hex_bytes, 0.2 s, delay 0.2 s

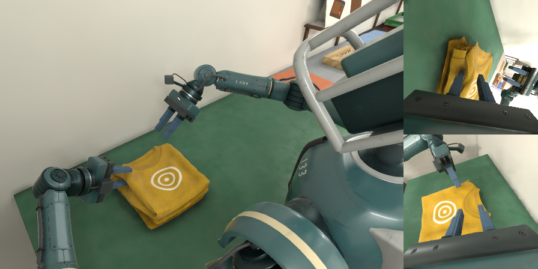R -124 494 653, -62 65 -43, -57 0 82, 34. L -224 561 532, 51 56 65, 35 -83 44, 30. Base. Camera 638, -1 62 79, 100 1 0

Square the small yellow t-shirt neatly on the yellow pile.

800800800800800800B118017E47FC7F07FE7FCD31800800800
